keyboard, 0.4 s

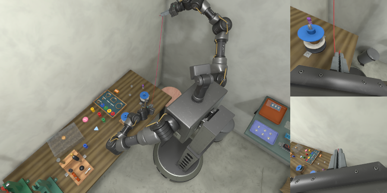R 107 807 1247, -85 50 17, 19 0 98, 3. L 13 1322 731, 35 61 71, 90 0 -44, 3. Base. Camera 1392, -3 85 53, 100 3 0

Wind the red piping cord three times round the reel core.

R> z3 L> z3
